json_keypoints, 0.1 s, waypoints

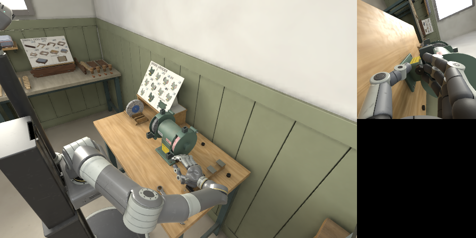R 470 -140 99, -6 99 -16, 41 17 90, 29, tips 0 -25 176, 30 24 178, 0 27 179, -30 26 179. Base. Camera 34 -645 882, 52 62 -58, 79 -61 5
{"arm": {"points": [477.3, -258.4, 117.8, 459.7, -144.2, 77.0, 479.6, -135.9, 121.1], "thumb": [0.0, -25.2, 175.9], "index": [30.3, 23.6, 178.4], "middle": [0.0, 27.2, 178.7], "ring": [-30.3, 25.7, 178.7]}, "base": [0.0, 0.0, 0.000]}

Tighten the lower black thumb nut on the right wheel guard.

{"arm": {"points": [491.9, -257.1, 109.3, 487.3, -144.5, 62.3, 506.1, -136.1, 102.2], "thumb": [0.0, -26.0, 175.6], "index": [30.3, 24.0, 178.4], "middle": [0.0, 23.4, 178.4], "ring": [-30.3, 22.9, 178.1]}, "base": [0.3, 0.0, 0.000]}
